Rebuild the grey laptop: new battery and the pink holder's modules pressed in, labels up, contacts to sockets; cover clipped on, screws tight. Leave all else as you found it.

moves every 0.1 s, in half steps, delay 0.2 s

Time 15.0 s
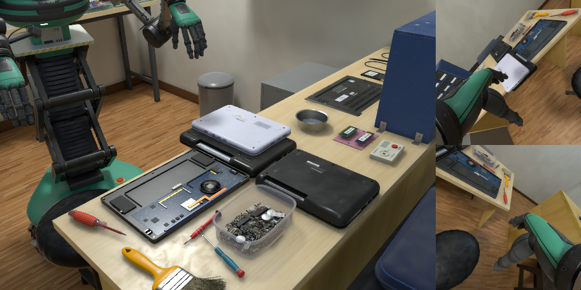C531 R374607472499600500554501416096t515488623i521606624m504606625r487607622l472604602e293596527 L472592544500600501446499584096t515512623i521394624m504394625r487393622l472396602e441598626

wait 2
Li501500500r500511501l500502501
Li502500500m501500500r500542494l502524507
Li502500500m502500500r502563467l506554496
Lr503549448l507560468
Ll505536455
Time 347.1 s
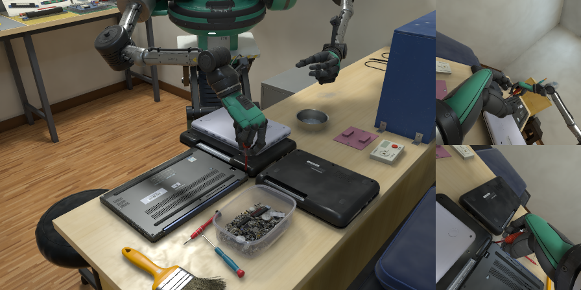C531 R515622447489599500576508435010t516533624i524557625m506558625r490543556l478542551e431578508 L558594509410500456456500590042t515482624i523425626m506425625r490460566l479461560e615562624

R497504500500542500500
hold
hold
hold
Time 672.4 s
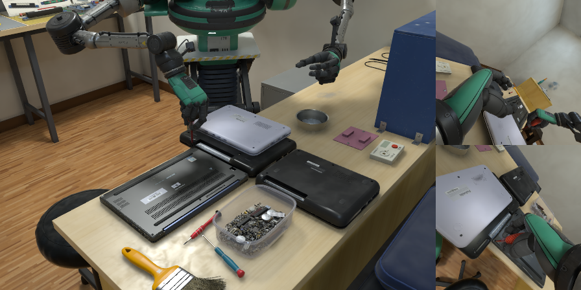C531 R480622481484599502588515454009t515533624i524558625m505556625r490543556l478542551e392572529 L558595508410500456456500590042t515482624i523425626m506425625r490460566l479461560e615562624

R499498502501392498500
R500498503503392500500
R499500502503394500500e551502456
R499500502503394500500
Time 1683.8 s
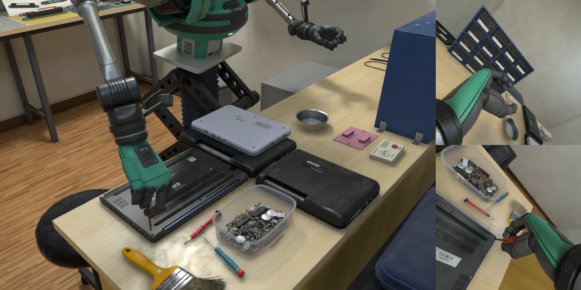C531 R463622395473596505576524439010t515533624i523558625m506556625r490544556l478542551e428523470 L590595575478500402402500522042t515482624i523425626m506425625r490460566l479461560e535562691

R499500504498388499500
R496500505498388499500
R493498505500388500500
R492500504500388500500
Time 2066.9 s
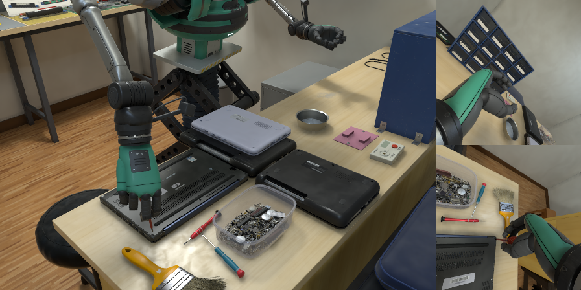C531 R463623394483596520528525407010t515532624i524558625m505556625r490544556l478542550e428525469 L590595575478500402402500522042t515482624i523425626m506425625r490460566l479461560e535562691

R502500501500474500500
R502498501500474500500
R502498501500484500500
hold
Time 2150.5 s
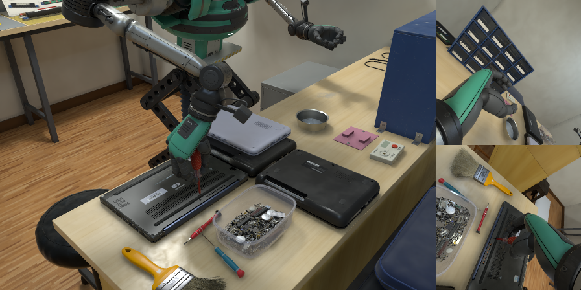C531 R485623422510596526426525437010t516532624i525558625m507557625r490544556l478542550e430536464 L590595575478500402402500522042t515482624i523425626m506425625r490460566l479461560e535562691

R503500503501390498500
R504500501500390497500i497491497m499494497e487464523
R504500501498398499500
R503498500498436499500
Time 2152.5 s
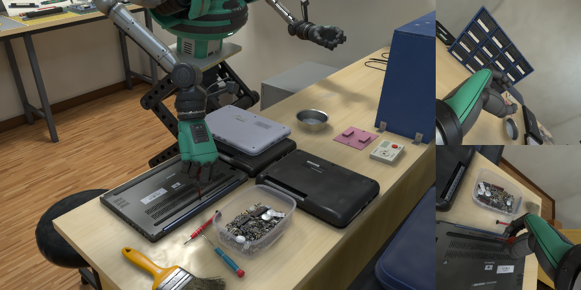C531 R486625421477596518541527413010t516533624i523559625m506556625r490544556l478542550e427523470 L590595575479500402402500521042t515482624i523425626m506425625r490460566l479461560e535562691

R497504500500536500500
R496504499500538500500
R496506499500536500500
R497506500502536501500
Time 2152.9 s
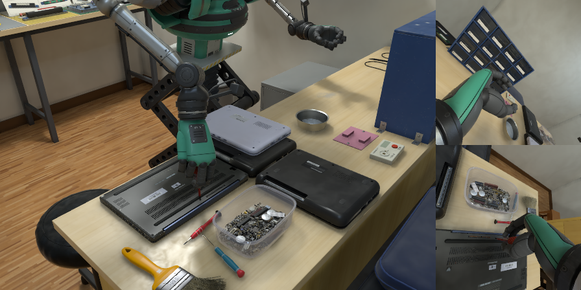C531 R486625421481596522526526407010t516533624i523559625m506556625r490544556l478542550e427524470 L590595575479500402402500521042t515482624i523425626m506425625r490460566l479461560e535562691

R497506500502538501500
R496506499502538501500
R497506500500538500500
R497506500500538500500
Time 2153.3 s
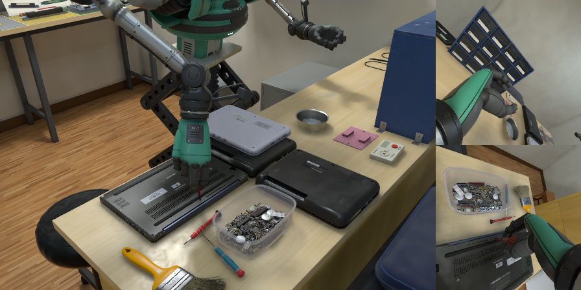C531 R486625421487596526500526404010t516533624i523559625m506556625r490544556l478542550e428527468 L590595575479500402402500521042t515482624i523425626m506425625r490460566l479461560e535562691

R497506500502538501500
R497506500502536501500
R496506502500536500500
R496506502500538500500
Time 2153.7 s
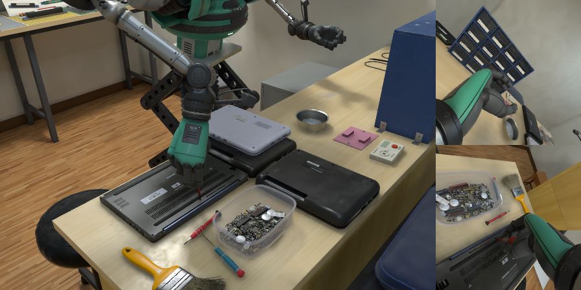C531 R485625422495596529474526407010t516533624i523559625m506556625r490544556l478542550e429530467 L590595575479500402402500521042t515482624i523425626m506425625r490460566l479461560e535562691

R499506502502538501500
R499506502502538501500
R499506502500538500500
R497506500500534500500
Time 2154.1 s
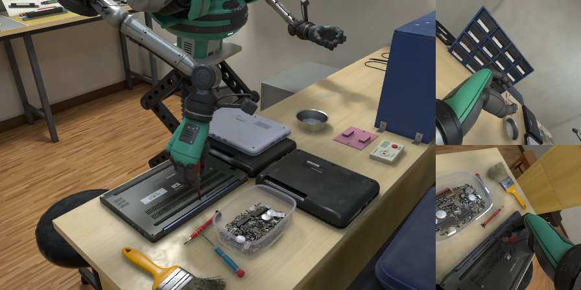C531 R485625422502596529450526417010t516533624i523559625m506556625r490544556l478542550e429533466 L590595575479500402402500521042t515482624i523425626m506425625r490460566l479461560e535562691

R499506502502522501500
hold
R500506500500502500500
hold
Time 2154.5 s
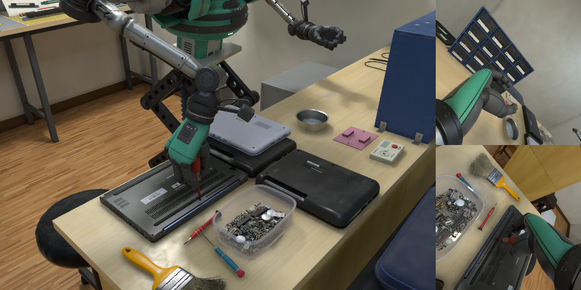C531 R485625422509596528433526430010t516533624i523559625m506556625r490544556l478542550e430536465 L590595575479500402402500521042t515482624i523425626m506425625r490460566l479461560e535562691

hold
R499506502500514500500
R497506503500530500500
R497506503502536501500t500517494i499491497
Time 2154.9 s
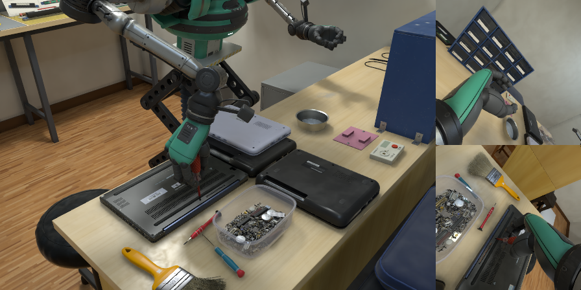C531 R485625422509596527433526431010t516533624i523559625m506556625r490544556l478542550e430536465 L590594575479500402402500521042t515482624i523425626m506425625r490460566l479461560e535562691

R497506503503538500500
R499506502503538500500
R499506502500538500500
R500506503500538500500
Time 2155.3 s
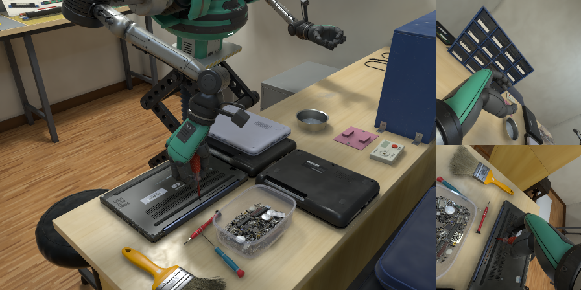C531 R485625422515596525418526449010t516533624i524558625m506556625r490544556l478542550e431538464 L590595575479500402402500521042t515482624i523425626m506425625r490460566l479461560e535562691

R499506504502536501500
R500506503502536501500
R500506503502538501500
R499506502500538500500
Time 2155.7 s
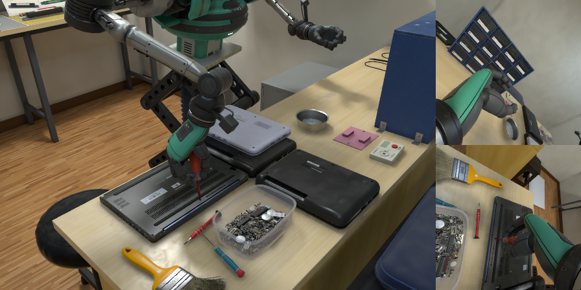C531 R485625423521596520408526472010t515533624i524558625m506556625r490544556l478542550e432541463 L590594575479500402402500521042t515482624i523425626m506425625r490460566l479461560e535562691

R499506502501538498500
R500506503503538500500
R500506503502536501500
R500506503502536501500
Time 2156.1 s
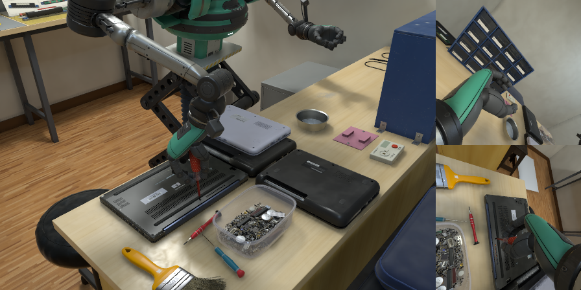C531 R485625423526596513404527498010t515533624i524558625m506556625r490544556l478542550e432543463 L590594575479500402402500521042t515482624i523425626m506425625r490460566l479461560e535562691

R500504503500538500500
R500504503500538500500
R500506503502534501500
R502506501502522501500
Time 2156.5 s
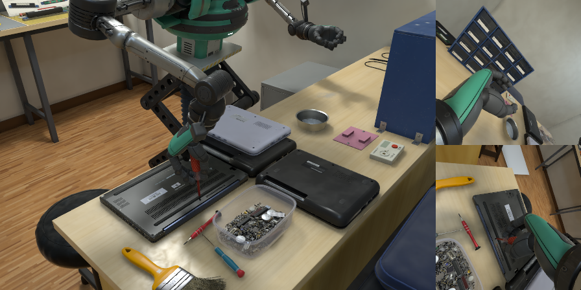C531 R485625423529596506407526524010t515533624i524558625m506556625r490544556l478542550e433544462 L590595575479500402402500521042t515482624i523425626m506425625r490460566l479461560e535562691

hold
hold
R500504500501516498500
R500504503501530498500
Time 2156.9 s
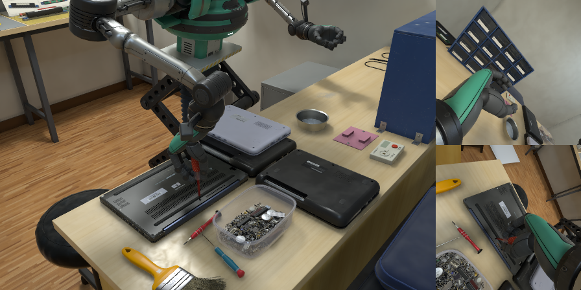C531 R485625423529596501411526539010t515533624i524558625m506556625r490544556l478542550e433545462 L590595575479500402402500521042t515482624i523425626m506425625r490460566l479461560e535562691

R502504504500536500500
R503504503502538501500
R503504503503538500500
R503504503501538498500
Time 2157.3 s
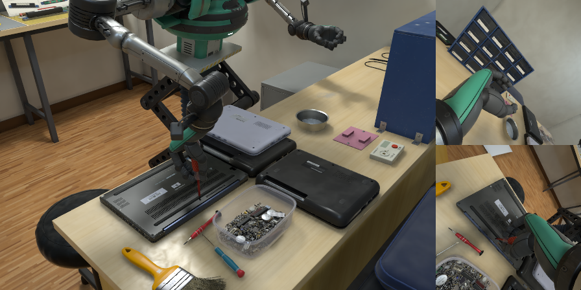C531 R486625424529596496419526553010t515533624i524558625m506556625r490544556l478542550e433544462 L590594575479500402402500521042t515482624i523425626m506425625r490460566l479461560e535562691

R503504503500538500500
R502504501502538501500
R502504501503536500500
R503504500501536498500
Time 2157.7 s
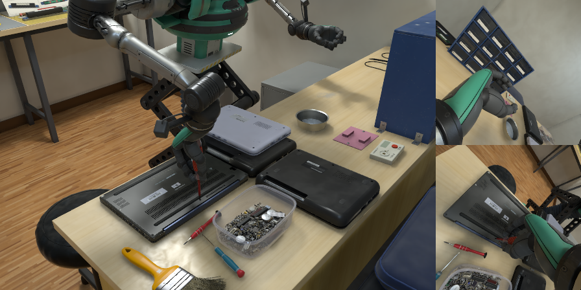C531 R486625424527596489437526573010t515533624i524558625m506556625r490544556l478542550e432544462 L590594575478500402402500522042t515482624i523425626m506425625r490460566l479461560e535562691

R503504500500538500500
R503504500500538500500
R503504500501538498500
R503504500501538498500
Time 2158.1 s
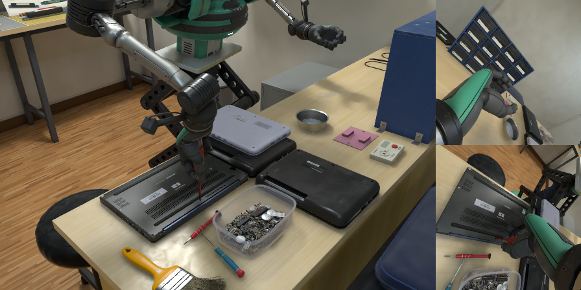C531 R486625424523596482458526587010t515533624i524558625m506556625r490544556l478542550e432542463 L590594575479500402402500521042t515482624i523425626m506425625r490460566l479461560e535562691

R503506500501538498500
R503504500500538500500
R503504500502536501500
R503506500503534500500e495498503
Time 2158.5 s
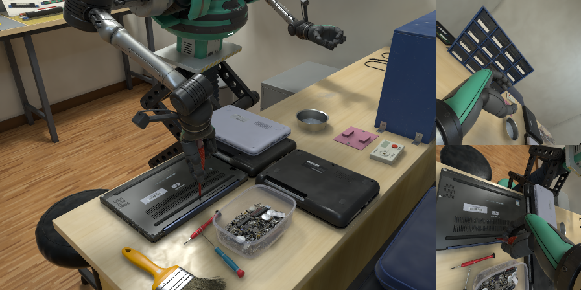C531 R487625424518596477483526595010t515533624i524558625m506556625r490544556l478542550e431540463 L590594575479500402402500521042t515482624i523425626m506425625r490460566l479461560e535562691

R500504500501522498500
hold
R500504500500502500500
hold
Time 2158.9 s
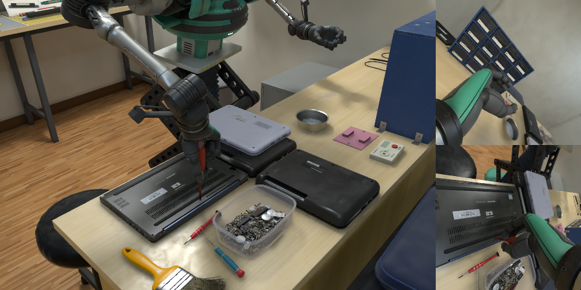C531 R487625424512596474505526597010t515533624i524558625m506556625r490544556l478542550e430538464 L590594575479500402402500521042t515482624i523425626m506425625r490460566l479461560e535562691

hold
R500506500500516500500
R501506498500530500500
R501506498503536500500
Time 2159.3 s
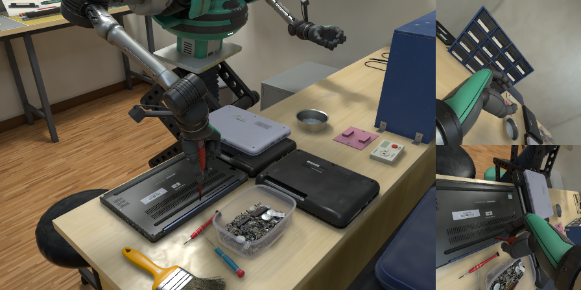C531 R487625424511596473507526596010t515533624i524558625m506556625r490544556l478542550e430538464 L590594575479500402402500521042t515482624i523425626m506425625r490460566l479461560e535562691

R501506498503538500500
R501506498500538500500
R500506500500538500500
R500506500500538500500
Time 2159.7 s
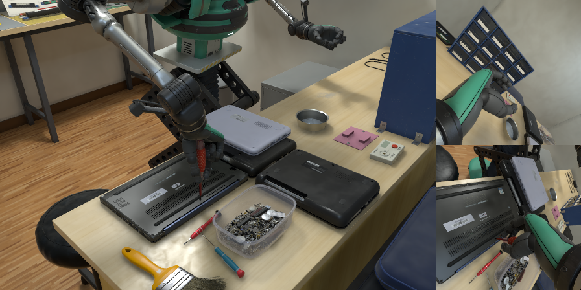C531 R487625423504596472532526591010t515533624i524558625m506556625r490544556l478542550e429536465 L590595575479500402402500521042t515482624i523425626m506425625r490460566l479461560e535562691

R500506497500538500500
R500504497503536500500
R498504499503536500500t501516495
R500504500500538500500
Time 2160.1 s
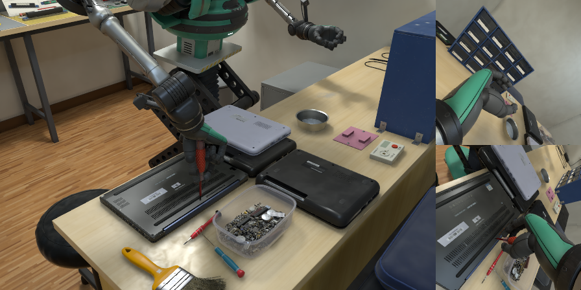C531 R487625423496596471555526579010t515533624i524558625m506556625r490544556l478542550e428532467 L590595575479500402402500521042t515482624i523425626m506425625r490460566l479461560e535562691

R500504500500538500500
R500504500502538501500
R498504499502538501500
R498504499500538500500e495490506
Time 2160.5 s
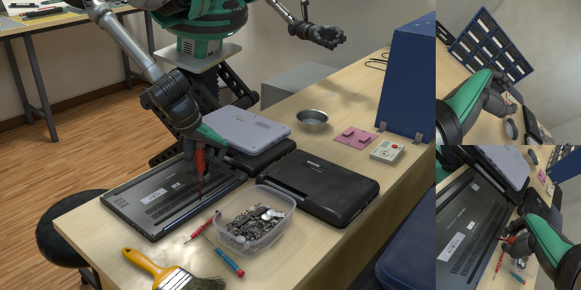C531 R487625423489596473574526562010t515532624i524558625m506556625r490544556l478542550e428528468 L590594575479500402402500521042t515482624i523425626m506425625r490460566l479461560e535562691

R498504499500536500500
R498504499500536500500
R498504499503536500500
R498504499503524500500
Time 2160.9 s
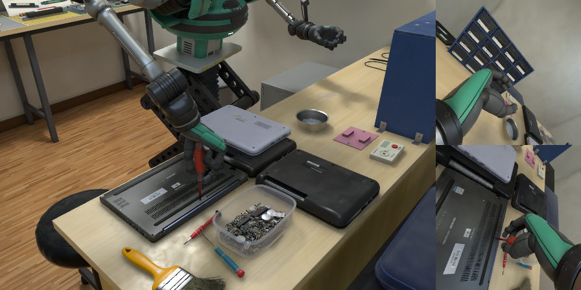C531 R487625423482596477588526541010t515533624i524558625m506556625r490544556l478542550e427526469 L590594575479500402402500521042t515482624i523425626m506425625r490460566l479461560e535562691

hold
R499504502
hold
R499502502
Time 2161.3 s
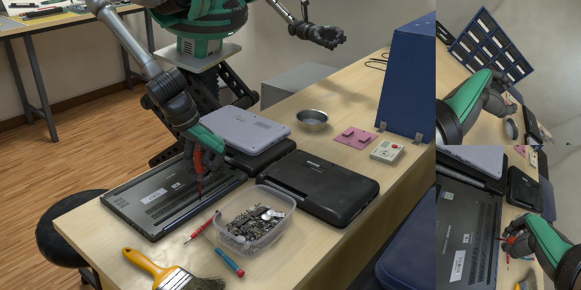C531 R487625422480596480593525528010t515532624i524558625m506556625r490544556l478542550e428523470 L590594575479500402402500521042t515482624i523425626m506425625r490460566l479461560e535562691

R499494502
R499484502500492500500
R497484500499456502500
R496492502499414502500
R496498502500394500500
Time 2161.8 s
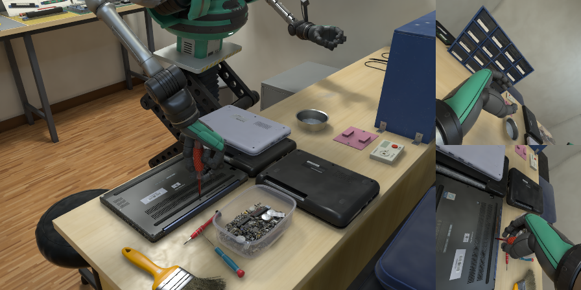C531 R487623423481596479591526534010t516532624i524558625m506556625r490544556l478542550e427523470 L590594575478500402402500522042t515482624i523425626m506425625r490460566l479461560e535562691

R496500499500390500500
R496500499500388500500
R494500498499388502500
R494498498499390502500
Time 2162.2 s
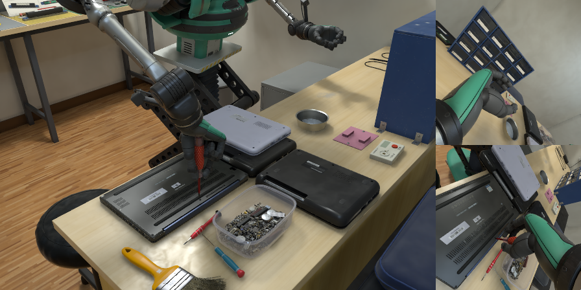C531 R487623423500596471543526587010t516532624i524558625m506556625r490544556l478542550e428531467 L590594575479500402402500521042t515482624i523425626m506425625r490460566l479461560e535562691

R494500498499390502500
R494500495499388502500
R497500495499388502500
R497500495497390503500
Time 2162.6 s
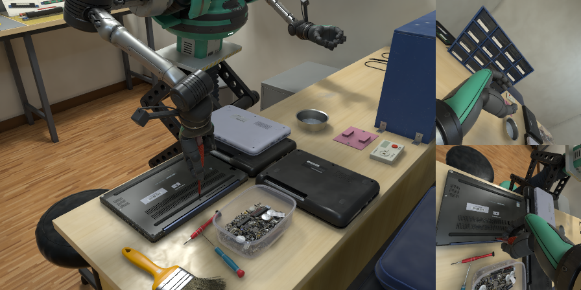C531 R486623423521596480467526591010t516532624i524558625m506556625r490544556l478542550e431540463 L590594575479500402402500521042t515482624i523425626m506425625r490460566l479461560e535562691

R497500495497390503500
R498498496499388502500
R498500496497388500500
R499500494497390500500
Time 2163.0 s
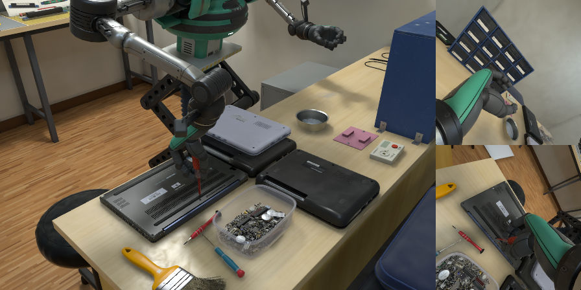C531 R486623422528596502411526538010t516532624i524558625m506556625r490544556l478542550e433545462 L590594575479500402402500521042t515482624i523425626m506425625r490460566l479461560e535562691

R501500496499390502500
R503498497500390500500e486466511
R501498498500390500500
R503498497498390499500
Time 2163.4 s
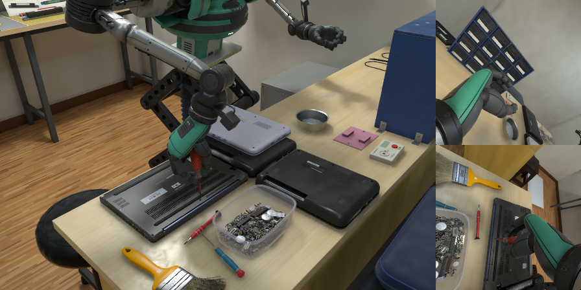C531 R486623422518596522411526462010t516532624i524558625m506556625r490544556l478542550e432541463 L590594575479500402402500521042t515482624i523425626m506425625r490460566l479461560e535562691

R503500500498390499500
R504500501498390499500
R504500501500390500500
R503500503501390498500
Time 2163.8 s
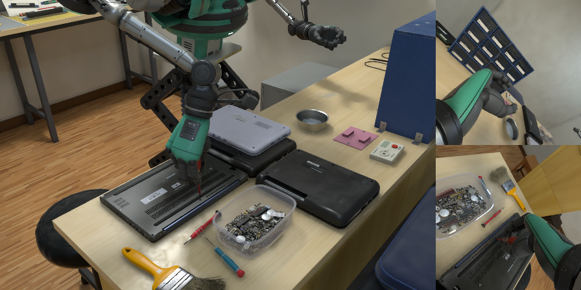C531 R485623422497596529466526410010t516532624i524558625m506556625r490544556l478542550e429531466 L590594575479500402402500521042t515482624i523425626m506425625r490460566l479461560e535562691

R503500503500398497500
R502500501500436497500
R502500501498476499500
R501498498t502516495i498490496m500494497
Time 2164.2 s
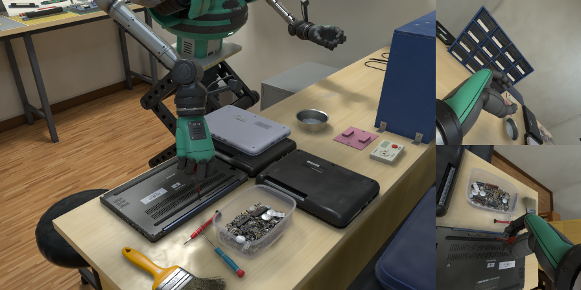C531 R485623422478596520537527411010t516532624i524558625m506556625r490544556l478542550e427522471 L590594575478500402402500522042t515482624i523425626m506425625r490460566l479461560e535562691

hold
hold
R501504498
R504510495
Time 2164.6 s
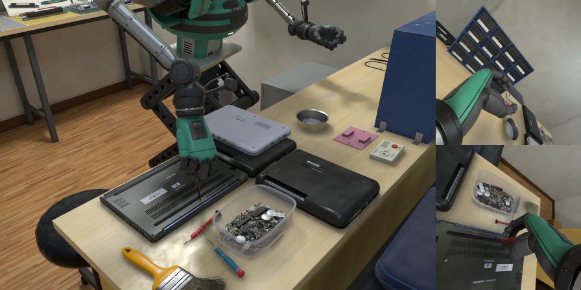C531 R486623422477596518541526413010t516532624i525558625m506556625r490544556l478542550e426521471 L590595575478500402402500522042t515482624i523425626m506425625r490460566l479461560e535562691

R503510497
R501508498
hold
hold
